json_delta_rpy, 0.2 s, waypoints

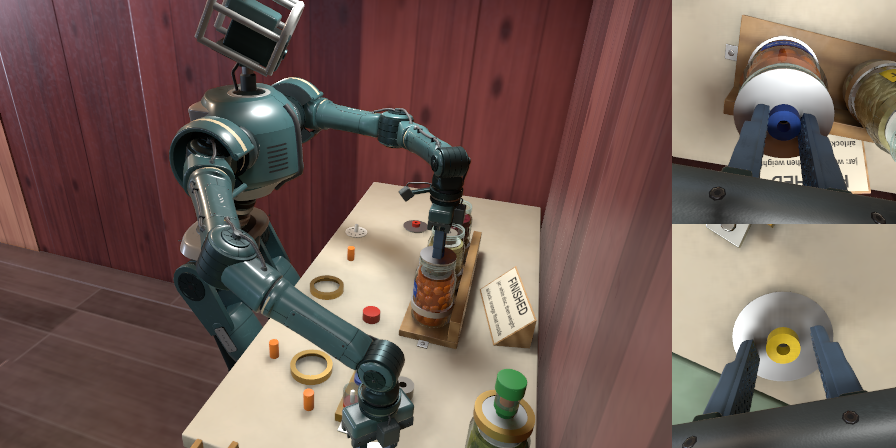R 513 -501 23, 1 1 -100, 71 70 1, 44. L 529 -76 207, 0 1 -100, 0 100 1, 25. Base. Camera 642 -1092 791, -29 83 -47, 94 34 2

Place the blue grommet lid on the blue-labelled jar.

{"right": {"position": {"x": -0.1, "y": 0.0, "z": -0.2}, "rotation": {"roll": -0.1, "pitch": 0.0, "yaw": 0.0}}, "left": {"position": {"x": 0.0, "y": 0.0, "z": -6.0}, "grip": 0.20}, "base": {"forward": -0.1, "left": 0.0, "turn_left": 0.0}}
